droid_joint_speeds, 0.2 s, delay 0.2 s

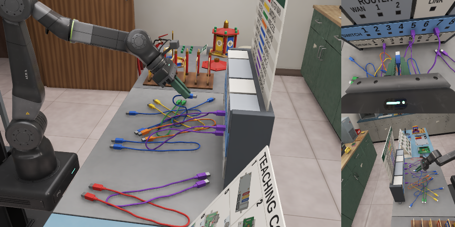R joints -17 15 90 -21 35 30, 617 60 163, 69 0 -72, 0 -100 0, 13. Torso joints 253. Base. Camera 699 -854 591, -13 87 -48, 99 14 0

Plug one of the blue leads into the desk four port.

[0.06, 0.28, -0.05, -0.09, -0.24, 0.08, 1.00, 0.000, 0.000, 0.000, 0.00]
